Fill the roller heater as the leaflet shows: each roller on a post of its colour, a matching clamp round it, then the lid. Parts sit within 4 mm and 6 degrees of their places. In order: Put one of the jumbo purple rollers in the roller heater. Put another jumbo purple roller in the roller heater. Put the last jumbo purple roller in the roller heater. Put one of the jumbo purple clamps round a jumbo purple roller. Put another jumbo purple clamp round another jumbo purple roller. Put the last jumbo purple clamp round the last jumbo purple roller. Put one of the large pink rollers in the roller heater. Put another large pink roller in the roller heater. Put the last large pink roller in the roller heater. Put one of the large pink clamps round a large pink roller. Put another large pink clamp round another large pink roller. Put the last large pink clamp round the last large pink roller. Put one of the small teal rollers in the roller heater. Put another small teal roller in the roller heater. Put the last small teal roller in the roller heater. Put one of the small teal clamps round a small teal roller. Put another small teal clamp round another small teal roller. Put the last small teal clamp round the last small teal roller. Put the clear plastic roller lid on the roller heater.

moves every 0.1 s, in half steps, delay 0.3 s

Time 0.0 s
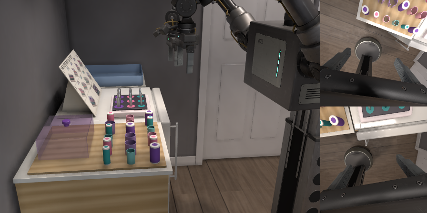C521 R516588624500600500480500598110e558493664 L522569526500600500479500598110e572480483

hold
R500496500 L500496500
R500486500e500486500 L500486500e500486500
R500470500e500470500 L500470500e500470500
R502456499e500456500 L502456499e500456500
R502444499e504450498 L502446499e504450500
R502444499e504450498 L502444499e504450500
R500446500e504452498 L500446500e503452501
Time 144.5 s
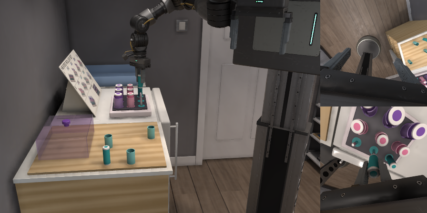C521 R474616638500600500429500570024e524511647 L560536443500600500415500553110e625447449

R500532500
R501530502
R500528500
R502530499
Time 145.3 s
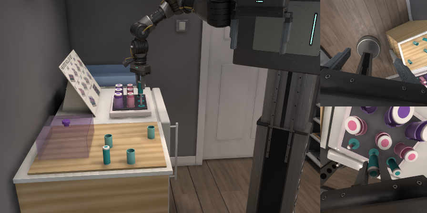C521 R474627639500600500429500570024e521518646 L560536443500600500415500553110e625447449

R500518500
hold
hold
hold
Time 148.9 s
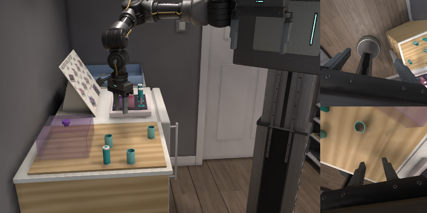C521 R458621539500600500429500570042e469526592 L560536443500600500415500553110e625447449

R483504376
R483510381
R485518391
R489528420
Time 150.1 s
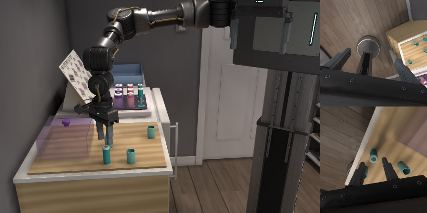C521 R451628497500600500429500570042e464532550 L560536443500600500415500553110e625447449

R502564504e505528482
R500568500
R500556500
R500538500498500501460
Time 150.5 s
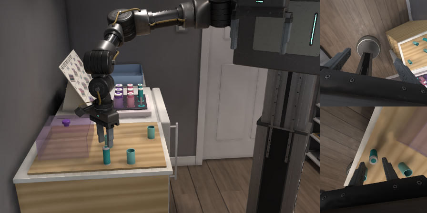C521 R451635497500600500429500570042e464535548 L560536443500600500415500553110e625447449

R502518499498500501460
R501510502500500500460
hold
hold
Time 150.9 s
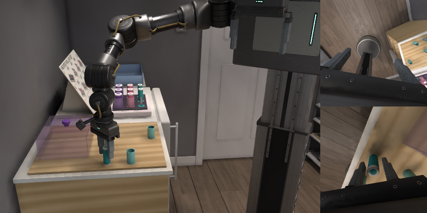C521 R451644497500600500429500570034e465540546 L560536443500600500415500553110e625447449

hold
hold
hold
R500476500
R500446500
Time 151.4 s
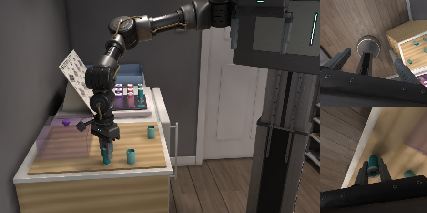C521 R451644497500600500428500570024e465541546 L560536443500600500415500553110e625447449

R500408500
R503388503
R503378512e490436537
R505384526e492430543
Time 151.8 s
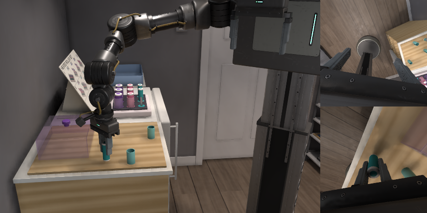C521 R451635497500600499429500570024e464536549 L560536443500600500415500553110e625447449

R511412561e496440570
R519446594e501460598
R523478619
R523492623
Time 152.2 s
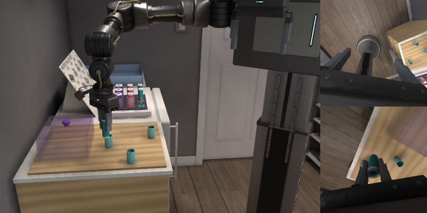C521 R452613502500600499428500570024e463523558 L560536443500600500415500553110e625447450

R524498625
R525500622
R525500622
R524500620
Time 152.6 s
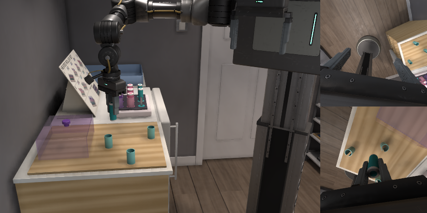C521 R457610526500600499429500570024e465522582 L560536444500600500415500553110e625447449

R523500623
R523500623
R524500620
R525500622e576480598 Le502500499
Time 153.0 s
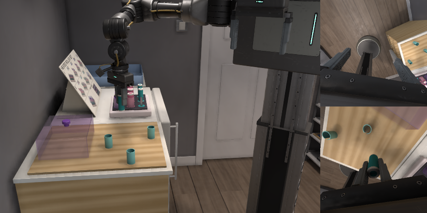C521 R462610550500600500428500570024e475523606 L560536443500600500415500553110e625447449

R524500620e577458586
R523498623e581448580
R522498621 Le500496504
R522498621
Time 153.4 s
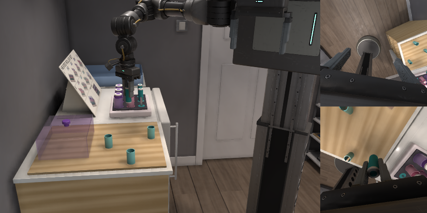C521 R467611574500600500428501570024e490520625 L560536443500600500415500553110e625447449

R522500621e588476562
R523502623e590486557
R522506615
R522514606
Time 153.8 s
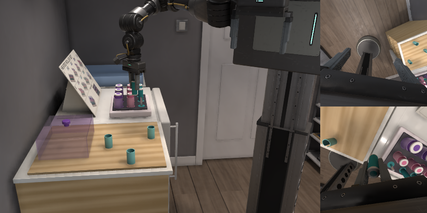C521 R472610598500600500428500570024e507512638 L560536443500600500415500553110e625447450

R517526573
R510534542501500502500
R502526514
hold
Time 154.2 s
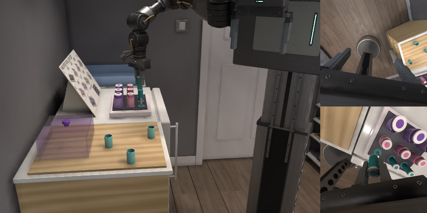C521 R476613619500600499429501570024e520511645 L560536443500600500415500553110e625447450

R500500500
hold
hold
hold
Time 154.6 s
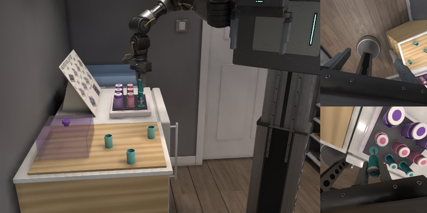C521 R476617621500600500428500570024e520512646 L560536443500600500415500553110e625447450

R500514500
R500526500
R500532500
R500528500e496522500
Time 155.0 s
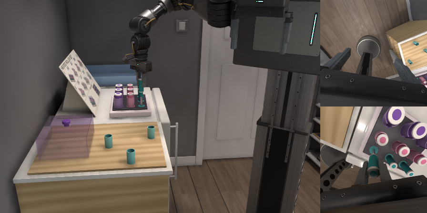C521 R476618621500600500428500570024e520512646 L560536443500600500415500553110e625447450

R500528500
R502530499
R502544499
R500556500
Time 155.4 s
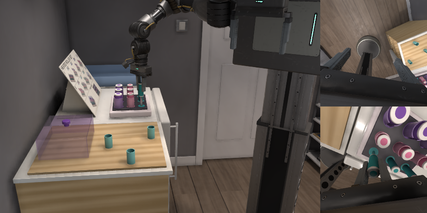C521 R476624621500600500429500570024e518517645 L560536443500600500415500553110e625447450

R500552500
R500536500
R502518499
hold
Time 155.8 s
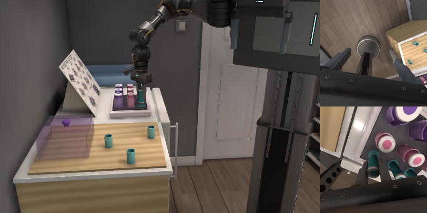C521 R476633621500600500428500570024e515522644 L560536443500600500415500553110e625447450

R502500499
hold
hold
R500500500500500500518
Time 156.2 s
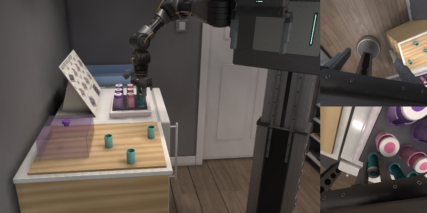C521 R476635621500600500428500570024e515523644 L560536443500600500415500553110e625447450

hold
hold
hold
hold
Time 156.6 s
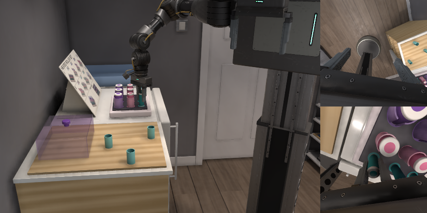C521 R476636621500600500428500570038e515523644 L560536443500600500415500553110e625447450

hold
R500476500
R501448497e515474509 Le499500498
R504422485e522458510
R510412467500500500507e518456507
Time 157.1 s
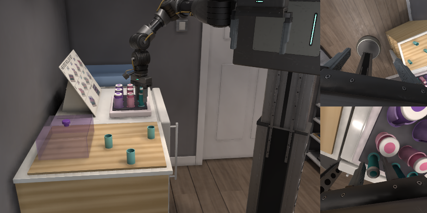C521 R476634621500600500428500570042e515523644 L560536443500600500415500553110e625447450

R516432436
R520466406
R521494388
R521506384
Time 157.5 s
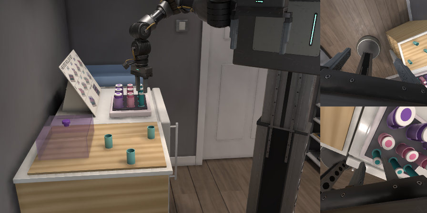C521 R478619615499600500429500570048e518515645 L560536443500600500415500553110e625447450

R522510386
R525510387e419526446
R526508386
R526508384
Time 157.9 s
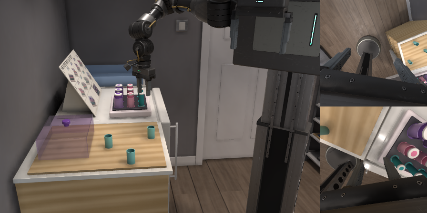C521 R482620589499600500429500570049e505517638 L560536443500600500415500553110e625447450

R525510387
R523512387
R521516393
R521522403
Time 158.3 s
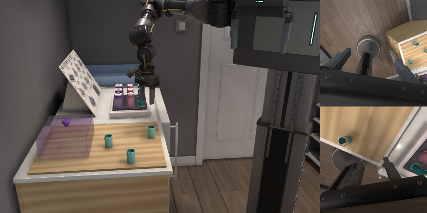C521 R486621570499600500428500570049e487522622 L560536443500600500415500553110e625447450

R516530432
R511532460
R504522483
hold
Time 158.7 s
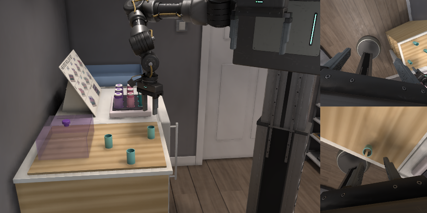C521 R490626551500600500428500570049e473526601 L560536443500600500415500553110e625447450

hold
R501498502
hold
hold
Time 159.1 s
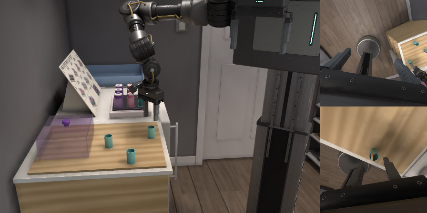C521 R490629549500600500429500570049e471528598 L560536443500600500415500553110e625447450

R502524499
R502550499
R501576502
R500582500
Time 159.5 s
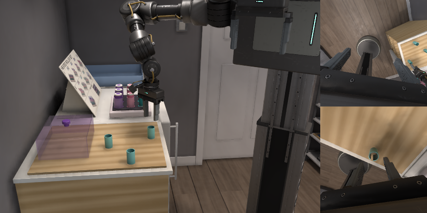C521 R490630549500600500429500570049e471528597 L560536443500600500415500553110e625447450

R501564502
R500540500500500500460
R500520500500500500460
R502510499500500500460
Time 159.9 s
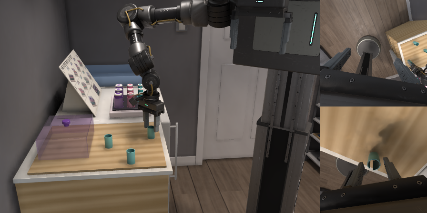C521 R490644549500600500428500570049e469534591 L560536443500600500415500553110e625447450

R502502499498500501460
R500500500498500501468e498494496
Re498494496
hold
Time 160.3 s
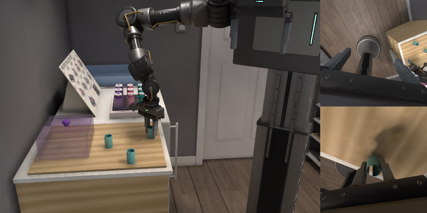C521 R491647549500600500428500570032e469535590 L560536443500600500415500553110e625447450

hold
hold
hold
R502476499
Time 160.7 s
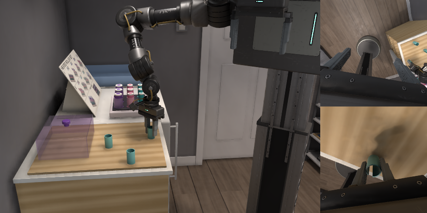C521 R490647549499600500428500570032e468534589 L560536443500600500415500553110e625447450

R502448499
R500416500
R501396502
R500384509502500499500
R498390520
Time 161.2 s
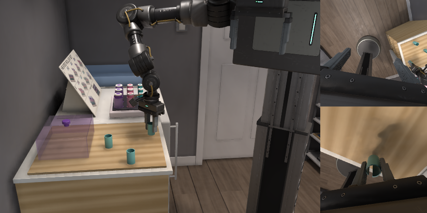C521 R490638549500600499428500570032e470530594 L560536443500600500415500553110e625447450

R489414551
R484440583
R482470608
R481488617e595466613
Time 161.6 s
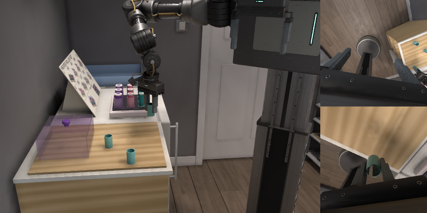C521 R490617553500600499428500570032e476524607 L560536443500600500415500553110e625447450

R480496618e596464600
R479496616e597468586
R480498614e596474576
R480500614
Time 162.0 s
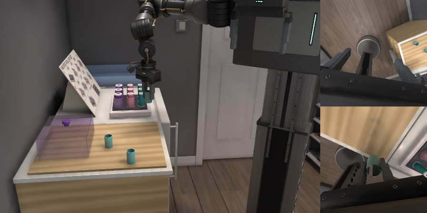C521 R486613575500600500428500570032e494518629 L560536444500600500415500553110e625447450

R481500615
R479500616
R481500615e566492532
R479500616e554492524
